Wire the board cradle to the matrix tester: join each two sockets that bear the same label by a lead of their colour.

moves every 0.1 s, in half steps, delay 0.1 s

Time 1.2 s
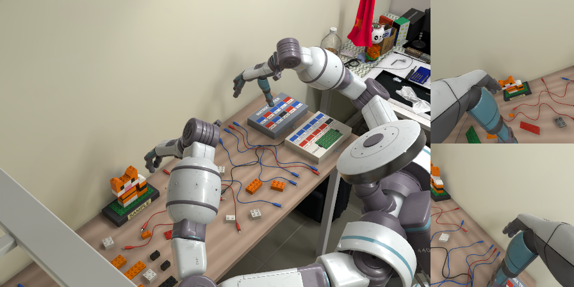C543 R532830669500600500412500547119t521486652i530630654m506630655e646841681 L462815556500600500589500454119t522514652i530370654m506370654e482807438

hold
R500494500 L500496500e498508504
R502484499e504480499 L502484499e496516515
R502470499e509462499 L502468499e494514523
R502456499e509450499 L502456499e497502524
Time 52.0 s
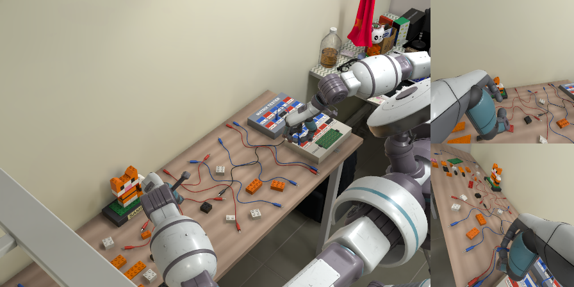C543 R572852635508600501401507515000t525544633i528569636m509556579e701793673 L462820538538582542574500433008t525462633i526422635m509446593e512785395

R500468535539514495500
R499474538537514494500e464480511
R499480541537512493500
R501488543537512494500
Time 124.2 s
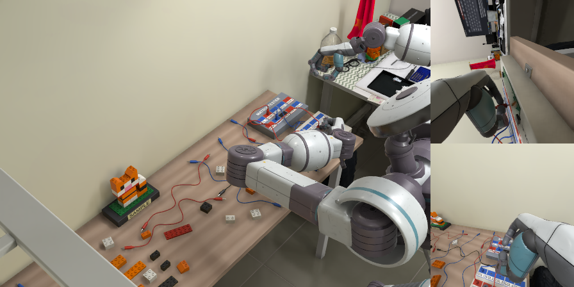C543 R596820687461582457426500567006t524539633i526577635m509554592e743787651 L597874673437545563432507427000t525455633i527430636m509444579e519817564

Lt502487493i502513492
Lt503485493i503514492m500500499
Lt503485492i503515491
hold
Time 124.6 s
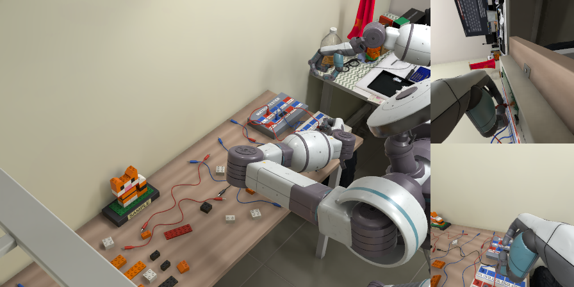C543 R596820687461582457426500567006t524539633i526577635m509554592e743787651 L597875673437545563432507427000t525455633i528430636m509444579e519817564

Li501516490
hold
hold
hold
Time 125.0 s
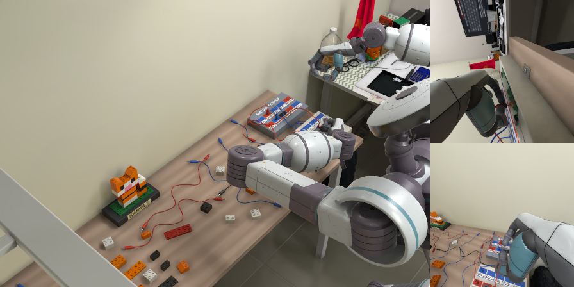C543 R596820687461582457426500567006t524539633i526577635m509554592e743787651 L597875673437545563432507427000t524454633i530430637m509444578e519817564

hold
L500504500e500496503
L499508501e501498501
L497512500t505486492e501504499
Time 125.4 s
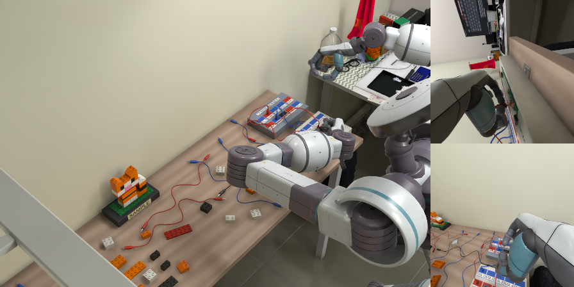C543 R596820687461582457426500567006t524539633i526577635m509554592e743787651 L597875674437545563432508427000t523454633i530430637m509444578e519817564

L497516500e500508497
L497518500e501510499
L497520500e501510499
L499516499
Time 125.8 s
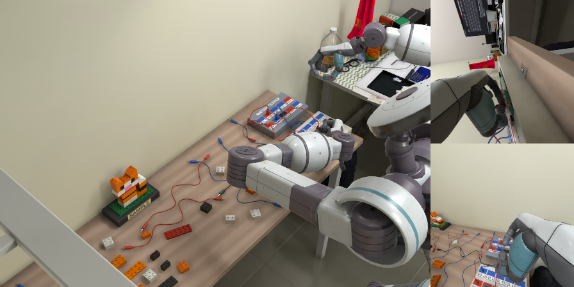C543 R596820687461582457426500567006t524539633i526577635m509554592e743787651 L596877674437545563432508427000t524455633i530430637m509444578e519818564

L497518500
Lt505485493
Lt502486492
hold
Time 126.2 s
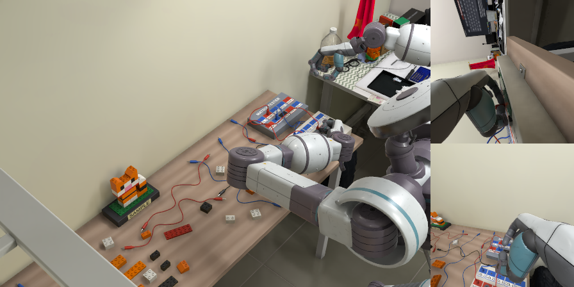C543 R596820687461582458426500567006t524539633i526577635m509554592e743787651 L596877674437545564432508427000t524455633i530430637m509444578e519818564

hold
L500506500
L503496500t501489495i500513493
L504496502t501496499i500504498
Lt500501500i501500500
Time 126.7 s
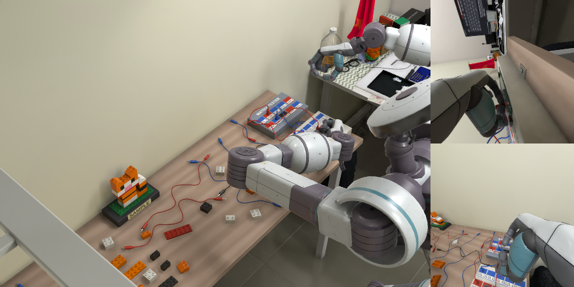C543 R596821687461582457426500567006t524539633i526577635m509554592e743787651 L597877674437545563432507427000t524455633i528430637m509444578e519818564

Li501499500
L500496500t500501499i500498500
Li500498500
Lt500503500i500496500
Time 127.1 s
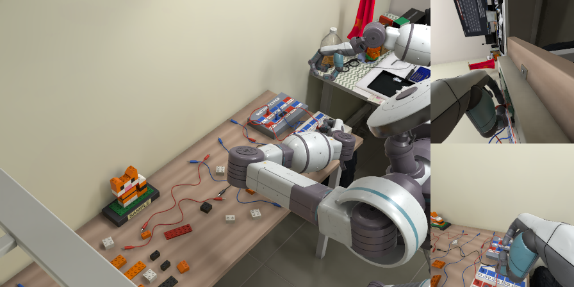C543 R596820687461582458426500567006t524539633i526577635m509554592e743787651 L597876674437545563432507427000t524456633i529429637m509444578e519818564

Lt500506500i499493499m500501504
Li498494499m500501507
Lt500502500i498497499m500499508
Lm500500508
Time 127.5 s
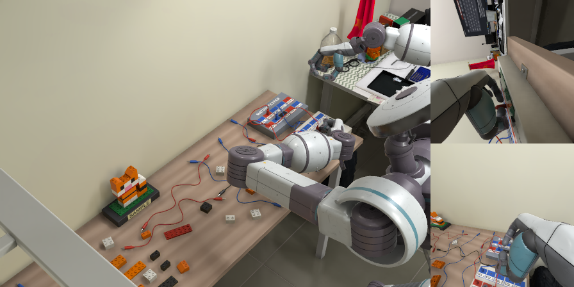C543 R596820687461582457426500567006t524539633i526577635m509554592e743787651 L597876674437545563432507427007t524461633i528422636m509445584e519818564

Li499500500m500500507
hold
hold
Lm499500501
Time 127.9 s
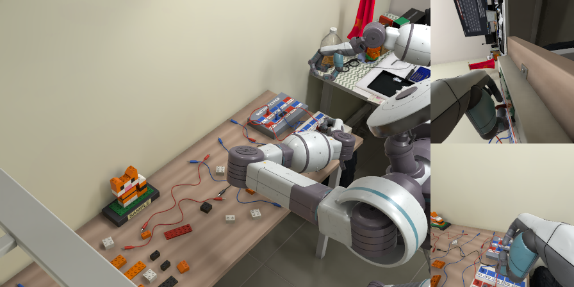C543 R596820687461582457426500567006t524539633i526577635m509554592e743787651 L597876674437545563432507427007t524461633i527422636m508445592e519818564

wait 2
L501498501t500497500i500504500
L501494501t500500501i499500500
Lt500501500
Lt500501500i500499500
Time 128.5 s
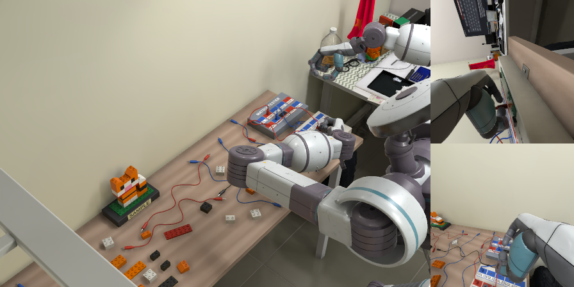C543 R596820687461582457426500567006t524539633i526577635m509554592e743787651 L597875674437545563432507427006t524460633i526423636m508445592e519817564

hold
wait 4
L500492503t500499500i500501500
L498486504e497486503
L496482504e496482501
